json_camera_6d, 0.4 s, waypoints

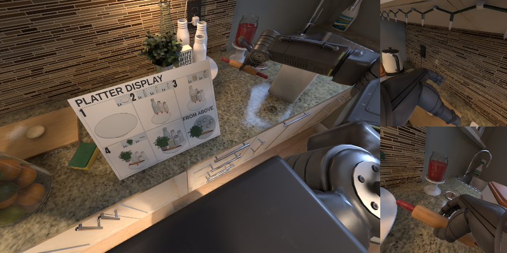R 243 -276 665, -30 30 91, 65 -64 42, 23, tips 13 19 104, 20 56 105, 5 55 105, -9 36 47, -18 35 43. L -511 -112 337, 7 -29 96, 99 10 -4, 76, tips 12 5 105, 20 -83 106, 5 -84 105, -9 -34 55, -18 -33 49. Base. Head -27 55. Camera 532, 0 -57 -82
{"right": {"position": [0.243, -0.276, 0.665], "rotation": [-0.701, -0.713, 0.000, 0.647, -0.636, 0.422], "gripper": 0.023, "thumb": [0.013, 0.019, 0.104], "index": [0.020, 0.056, 0.105], "middle": [0.005, 0.055, 0.105], "ring": [-0.009, 0.036, 0.047], "little": [-0.018, 0.035, 0.043]}, "left": {"position": [-0.511, -0.112, 0.337], "rotation": [0.084, -0.952, -0.293, 0.994, 0.100, -0.038], "gripper": 0.076, "thumb": [0.012, 0.005, 0.105], "index": [0.020, -0.083, 0.106], "middle": [0.005, -0.084, 0.105], "ring": [-0.009, -0.034, 0.055], "little": [-0.018, -0.033, 0.049]}, "base": [0.000, 0.000, 0.000], "head": [-0.471, 0.967]}

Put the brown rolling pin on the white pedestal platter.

{"right": {"position": [0.193, -0.284, 0.640], "rotation": [-0.865, -0.475, -0.160, 0.334, -0.784, 0.524], "gripper": 0.009, "thumb": [0.015, 0.041, 0.098], "index": [0.019, 0.044, 0.102], "middle": [0.005, 0.045, 0.101], "ring": [-0.009, 0.036, 0.047], "little": [-0.018, 0.034, 0.044]}, "left": {"position": [-0.511, -0.112, 0.337], "rotation": [0.084, -0.952, -0.293, 0.994, 0.099, -0.038], "gripper": 0.076, "thumb": [0.012, 0.005, 0.105], "index": [0.020, -0.083, 0.106], "middle": [0.005, -0.084, 0.105], "ring": [-0.009, -0.034, 0.055], "little": [-0.018, -0.033, 0.049]}, "base": [0.000, 0.000, 0.000], "head": [-0.471, 0.967]}
